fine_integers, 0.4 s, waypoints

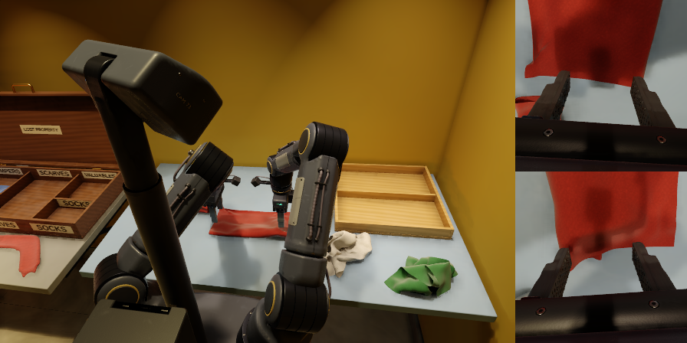R 507 -122 848, 2 0 -100, 100 -1 2, 63. L 513 116 844, 1 0 -100, -100 1 -1, 62. Base. Camera -358 -233 1634, 81 17 -56, 16 -98 -7
50723,-12234,84769,22220,22049,242,6273,51287,11649,84400,-22050,22279,-162,6246,0,0,0

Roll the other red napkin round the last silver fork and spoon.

48417,-12954,84838,22316,22181,64,6574,48714,12057,84384,-22111,22343,-40,6646,1,-1,0
